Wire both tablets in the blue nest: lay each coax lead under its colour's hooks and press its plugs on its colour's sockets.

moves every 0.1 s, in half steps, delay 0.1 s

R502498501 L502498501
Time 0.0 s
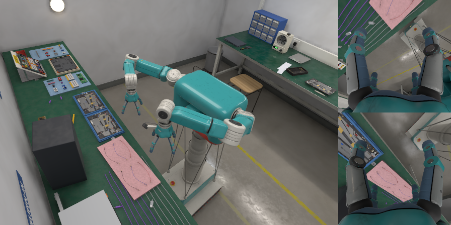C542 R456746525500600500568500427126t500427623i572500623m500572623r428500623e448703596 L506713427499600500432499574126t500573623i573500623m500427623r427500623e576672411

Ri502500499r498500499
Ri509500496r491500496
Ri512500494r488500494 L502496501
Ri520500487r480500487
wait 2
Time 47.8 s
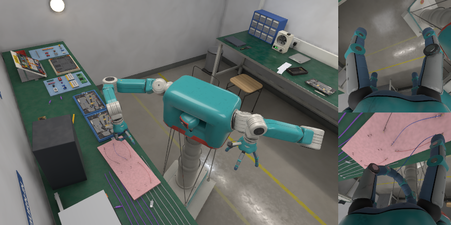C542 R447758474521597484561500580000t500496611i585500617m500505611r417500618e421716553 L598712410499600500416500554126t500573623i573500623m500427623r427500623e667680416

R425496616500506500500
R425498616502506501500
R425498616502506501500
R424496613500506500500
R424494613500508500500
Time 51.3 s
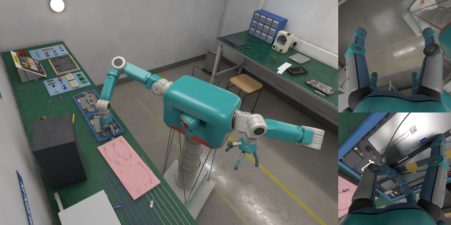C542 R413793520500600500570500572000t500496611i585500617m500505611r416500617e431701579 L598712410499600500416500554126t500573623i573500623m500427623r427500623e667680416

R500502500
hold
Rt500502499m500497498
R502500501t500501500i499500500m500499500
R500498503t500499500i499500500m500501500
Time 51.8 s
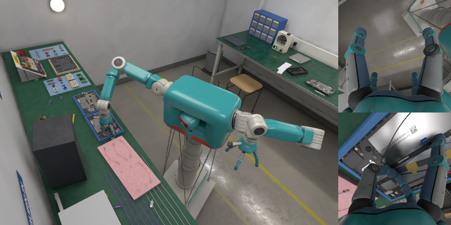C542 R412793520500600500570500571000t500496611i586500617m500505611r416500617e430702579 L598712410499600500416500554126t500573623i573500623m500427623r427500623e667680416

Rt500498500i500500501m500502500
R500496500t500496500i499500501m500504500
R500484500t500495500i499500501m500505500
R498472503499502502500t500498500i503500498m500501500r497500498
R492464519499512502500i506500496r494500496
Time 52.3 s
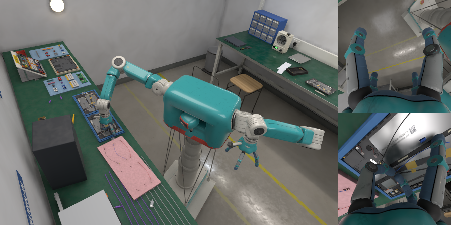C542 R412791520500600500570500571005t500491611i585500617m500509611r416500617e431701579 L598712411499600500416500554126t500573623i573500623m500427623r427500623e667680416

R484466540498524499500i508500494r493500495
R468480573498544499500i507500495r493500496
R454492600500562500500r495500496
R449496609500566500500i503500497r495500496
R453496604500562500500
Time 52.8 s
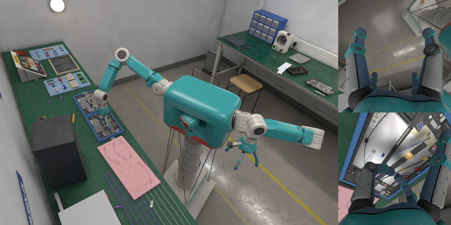C542 R404786537500600500592500540003t500492611i594500611m500508611r407500611e437686581 L598712411499600500416500554126t500573623i573500623m500427623r427500623e667680416

R465496580500550500500i502500498
R476498554500534500500
R489498526500516500500
R496498509
hold
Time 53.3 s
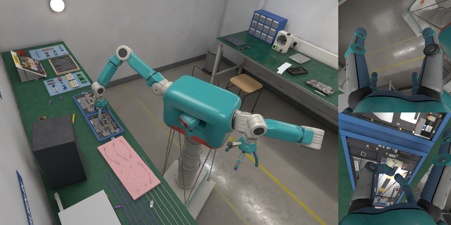C542 R397786553500600499600500508003t500492611i596500608m500508611r404500609e440681581 L598712411499600500416500554126t500573623i573500623m500427623r427500623e667680416

hold
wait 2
R502512497500494500500
R502526497500488500500
R501530496500486500500
R500526497502490501500
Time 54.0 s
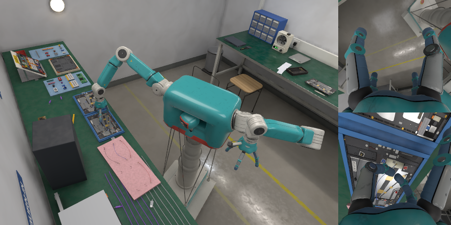C542 R397789553500600500599500512003t500492611i596500608m500508611r404500609e439683581 L598712411499600500416500554126t500573623i573500623m500427623r427500623e667680416

R501520498502494501500
R500516500
hold
hold
R502500501
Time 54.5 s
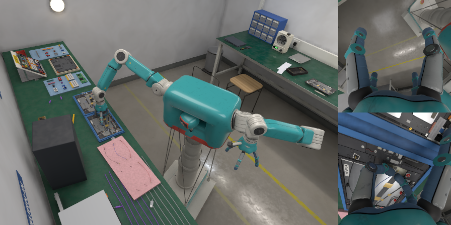C542 R397795552500600500598500518003t500492611i596500608m500508611r404500609e437688582 L598712411499600500416500554126t500573623i573500623m500427623r427500623e667680416

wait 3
Rt500505501m500496501
hold
Rt500503500m500497500
Rt500501498i499500501m500496497r501500501
Rt500503497i496500504m500494495r505500504
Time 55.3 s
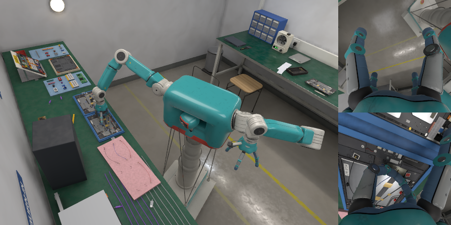C542 R397794552500600500598500518000t500496611i596500608m500505611r404500609e437687582 L598712411499600500416500554126t500573623i573500623m500427623r427500623e667680416

Ri495500504m500495496
Ri495500504r505500504
Ri495500504m500494496r505500504
R500494500
R500484500
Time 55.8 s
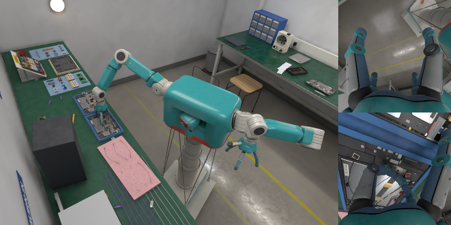C542 R397794552500600500598500518000t500495611i595500610m500505611r407500611e437687582 L598712411499600500416500554126t500573623i573500623m500427623r427500623e667680416

R500482500i495500504r505500504
Ri495500504r506500504
Ri494500504r506500504
hold
Ri496500503r504500503
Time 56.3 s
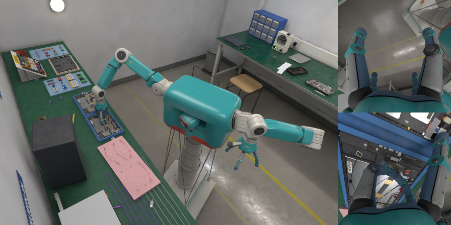C542 R397792552500600500598500518000t500495611i588500616m500505611r415500617e437686581 L598712411499600500416500554126t500573623i573500623m500427623r427500623e667680416

R494498498500498493500i496500502m500495497r503500502
R484500491505494479500t500503498i498500501r501500500
R478502487508490469500i501500499r498500498
R474504484507488466500i499500500m500496497r498500499
R479502485504490473500i499500500r499500499
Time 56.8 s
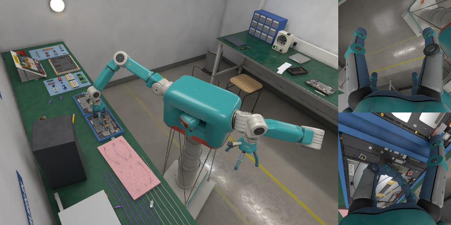C542 R395792551513599504597486521000t500495611i584500618m500505611r418500619e434694581 L598712411499600500416500554126t500573623i573500623m500427623r427500623e667680416

R483502486i499500500r499500499
R489506492501502506500
R497506498496502519500i500500501r501500500
R502504501495500521500t500502498i499500501r499500500
R502502501496500512500
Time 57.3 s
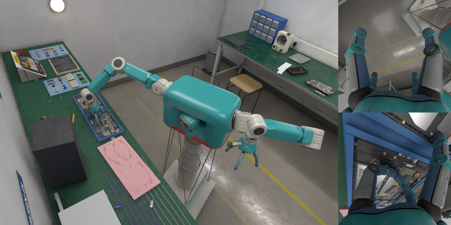C542 R391793548517599504595483525000t500495611i586500616m500505611r416500617e432700580 L598712411499600500416500554126t500573623i573500623m500427623r427500623e667680416

Ri499500501
hold
hold
Rt500502499i501500499m500497498
R500498500t500501499m500499499
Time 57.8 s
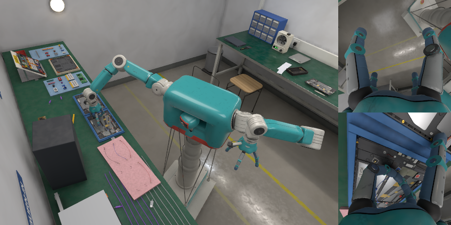C542 R391793548514599504596486526000t500495611i587500616m500505611r415500617e432699581 L598712411499600500416500554126t500573623i573500623m500427623r427500623e667680416

Rt500499500i500500499m500501500
R499498502499500502500i499500500
R496488502498500506500t500498500i499500501m500502500
R493478503497500510500t500496500i502500499m500504500
R485480504495500521500t500492500m500508500r496500497
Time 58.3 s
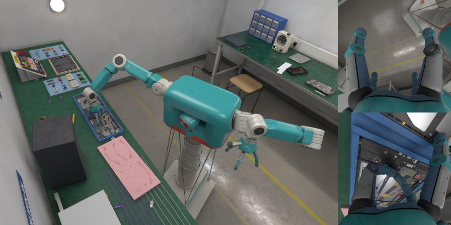C542 R390792548511599503596489526000t500494611i587500615m500506611r415500617e433697581 L598712411499600500416500554126t500573623i573500623m500427623r427500623e667680416

R475488504492500529500t500485500i505500496m500516500r493500495
R473492503492500531500t500479501i506500495m500522500r492500494
R474494501492500529500t500483501i506500495m500519501r493500494
R484496501494500518500m500512501r495500496
hold
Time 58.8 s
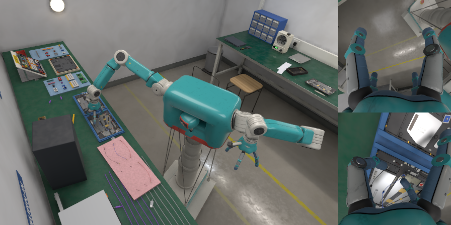C542 R384790548486599496596514525044t500471612i594500610m500528612r407500611e436689581 L598712411499600500416500554126t500573623i573500623m500427623r427500623e667680416

R500498500499500502500
Ri501500499
R502498501
R502500501
R502508501
R502516501
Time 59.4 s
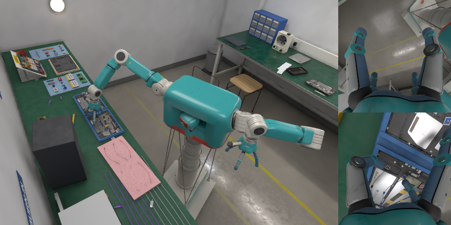C542 R384790548485599496595516525050t500469612i596500609m500532612r404500609e436688581 L598712411499600500416500554126t500573623i573500623m500427623r427500623e667680416

R502518501
R502520501
R502524501
R502526501m500503504
R499522502m500505506
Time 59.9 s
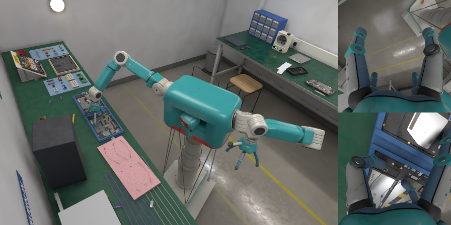C542 R384793548485599496596515525046t500469612i596500608m500528607r404500609e435691582 L598712411499600500416499554126t500573623i573500623m500427623r427500623e667680416

R497520500m500507509
Rm500508510
Rm500510512
R496514499m500511512
R497498500m500513513
R502484497499502502500m500514512
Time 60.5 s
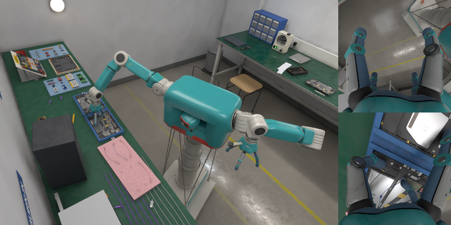C542 R385793548486599496596515525045t500469612i596500608m500527607r404500609e435692582 L598712411499600500416499554126t500573623i573500623m500427623r427500623e667680416

R517474483499510502500m500514509
R537470462500522500500m500512506
R554476435500538500500m500499498
R569490414500550500500m500492494
R573498407500554500500m500492494
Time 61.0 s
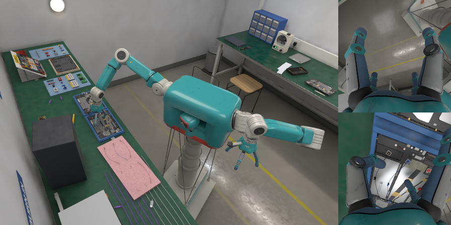C542 R392788540485599498598515509058t500469612i596500608m500540619r404500609e437687581 L598712411499600500416500554126t500573623i573500623m500427623r427500623e667680416

R570500412499554502500
R552504434499542502500
R532512459499526502500e480544486
R516510482500512500500
hold
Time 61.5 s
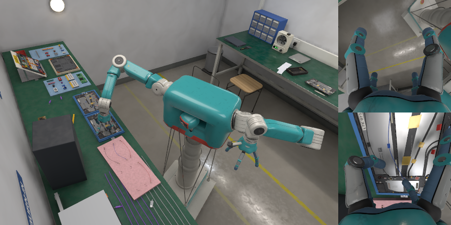C542 R407789521485599505594516471050t500469612i596500608m500532613r404500609e431699579 L598712411499600500416500554126t500573623i573500623m500427623r427500623e667680416

hold
hold
R500508500
R501518498
R501520498
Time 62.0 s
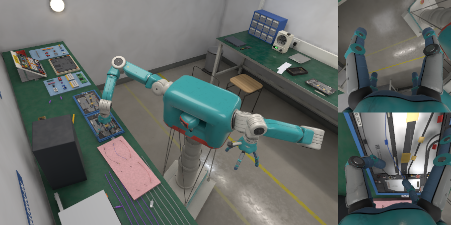C542 R408790520485599505594516469050t500469612i596500608m500532613r404500609e430701578 L598712411499600500416500554126t500573623i573500623m500427623r427500623e667680416

R502520501
R500526503
R500528503m500504504
R498524503m500506507
Rm500509509
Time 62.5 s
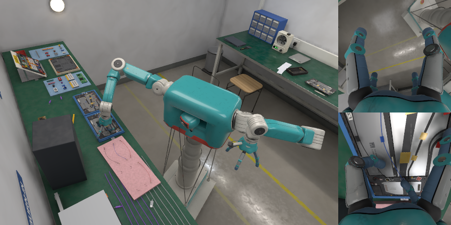C542 R409794519486599504594515469044t500469612i596500608m500526605r404500609e429704578 L598712411499600500416499554126t500573623i573500623m500427623r427500623e667680416

Rm500510510
Rm500512511
R494516505t500504499m500504509
R497498505t500505499m500501507
R500478500m500500505
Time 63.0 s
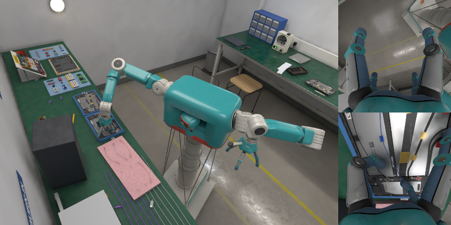C542 R409794519486599504594514469042t500471612i596500608m500526607r404500609e430704578 L598712411499600500416499554126t500573623i573500623m500427623r427500623e667680416

R511462488502500501500t500506500m500498503
R528450468500496497500m500496501
R553458439499492492500t500504500m500495500
R572472416496488488500t500503500m500495500
R578478404496486488500t500503500m500495500
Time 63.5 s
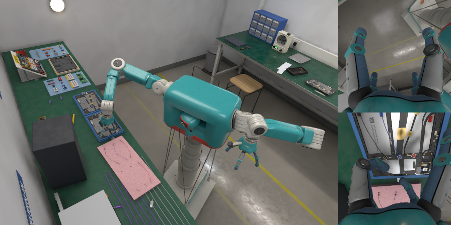C542 R417784509490599503596511473031t500478611i596500608m500522611r404500609e429703576 L598712411499600499416500554126t500573623i573500623m500427623r427500623e667680416

R584478400496484488500t500503500m500495500
R588482398498484489500t500504500m500495500
R586486397499486492500t500504500m500495500
R586492397499486494500t500504500m500495500e490560380
R588496398498484496500t500504500m500495500
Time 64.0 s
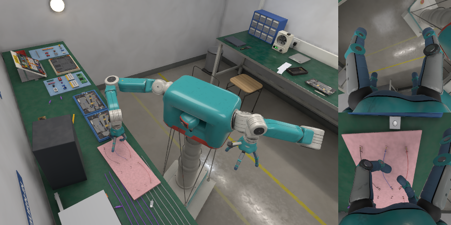C542 R440780482499600500599501487019t500483611i596500608m500515611r404500609e422724555 L598712411499600499416500554126t500573623i573500623m500427623r427500623e667680416

R588498398498484499500t500504500m500495500
R588498398500486500500t500505500m500495500
R588498398500486500500t500505500
R586498399498486499500t500501499m500497498
R584502403498486499500t500502498i497500503m500495497r502500502
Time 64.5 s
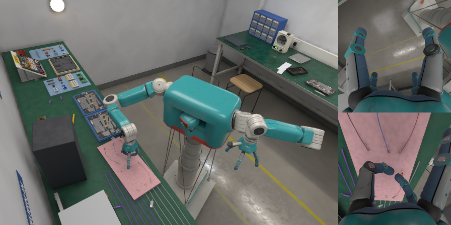C542 R464780453500600501600500501006t500490611i596500608m500509612r404500609e427735519 L598712410499600500416500554126t500573623i573500623m500427623r427500623e667680416

R579506406500486500500t500502500i501500500m500499500r500500499
R575510411499486502500m500501501
R573514415497488500500r498500498
R571516418498488499500r498500498
R567516423498488499500r498500498
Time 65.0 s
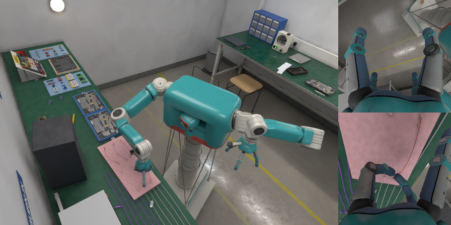C542 R484783428500600500599500513003t500492611i595500609m500508611r406500611e443737491 L598712410499600500416500554126t500573623i573500623m500427623r427500623e667680416

R553512439497492500500r498500498
R537508458499494502500r498500498
R518504478r498500498
hold
Rr498500498
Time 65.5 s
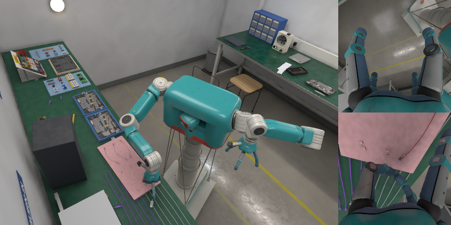C542 R495786416500600500598500520003t500492611i595500609m500508611r408500612e458735478 L598712410499600500416500554126t500573623i573500623m500427623r427500623e667680416

R500496503r498500498
Rr498500498
hold
R497502510
R495512528r496500497
R493520544500502500500
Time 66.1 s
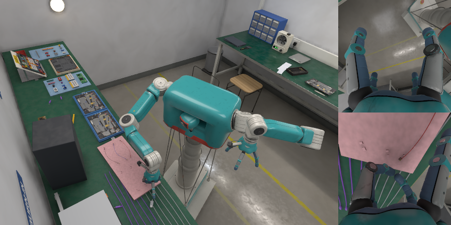C542 R495786417500600500598500520003t500492611i595500609m500508611r410500614e457736479 L598712410499600500416500554126t500573623i573500623m500427623r427500623e667680416

R491524550
R492524539r497500497
R496522519r497500497
R500516507r497500497
R500506503
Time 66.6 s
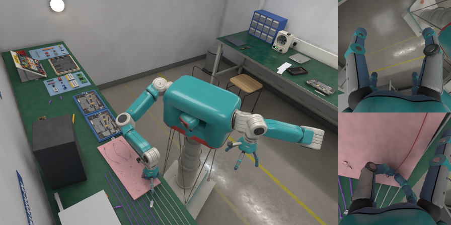C542 R493793426500600500598500519003t500492611i595500609m500508611r407500611e451741486 L598712410499600500416500554126t500573623i573500623m500427623r427500623e667680416

hold
Rt500504500i501500499m500496500
Rt500505500m500495500r497500497
Rt500505500m500495500
Rt500505500m500494502
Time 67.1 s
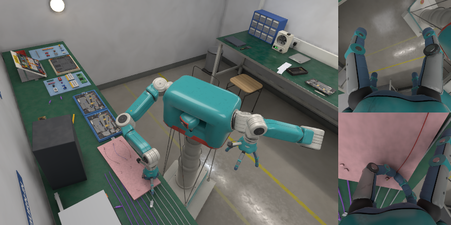C542 R493794427500600500598500519000t500495612i595500610m500506612r407500611e451742486 L598712410499600500416500554126t500573623i573500623m500427623r427500623e667680416

Rt500505499m500493501
R492498504t500503498m500496497
R484500508t500504497i500500499m500496497r498500498
R486502512
R494502515r497500497
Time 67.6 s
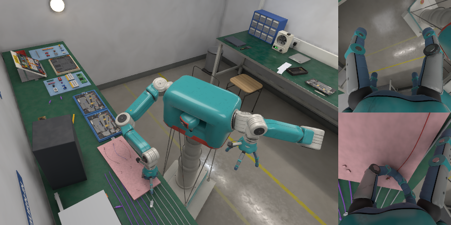C542 R491794427500600500598500519000t500496613i594500610m500505613r407500612e450741487 L598712410499600500416500554126t500573623i573500623m500427623r427500623e667680416

Rt500501498i502500498m500498498
Rt500495498i502500498m500504498r497500497
R499502504t500492498i502500498m500508498
Rt500492499i502500498m500508499
Rt500493500m500508500
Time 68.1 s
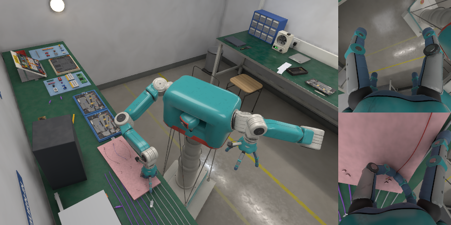C542 R490794429500600500598500519001t500492611i591500613m500507611r409500613e449742488 L598712410499600500416500554126t500573623i573500623m500427623r427500623e667680416

Rt500496500m500504500
Rt500499500i504500497m500501500
R501498498t500501500
R502498494i505500495r495500496
R504498488i503500497m500499500r496500497
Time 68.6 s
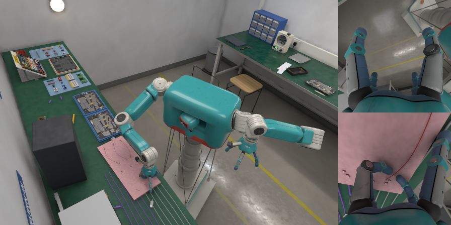C542 R490794429500600500598500519013t500487611i592500612m500513611r409500613e449742488 L598712410499600500416500554126t500573623i573500623m500427623r427500623e667680416

R505500486i501500499
R503502490r499500499
hold
hold
Rr501500501
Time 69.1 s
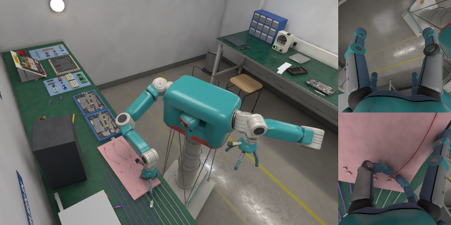C542 R491795426500600500598500519011t500488610i593500611m500512610r406500610e451742486 L598712411499600500416500554126t500573623i573500623m500427623r427500623e667680416

R501500498r502500501
Rt500501500m500499500r501500501
Rt500502499i499500501m500496498r503500502
Ri497500502r505500504
R500492500t500502499i496500503m500496498
R500484500t500502499i494500504r505500504
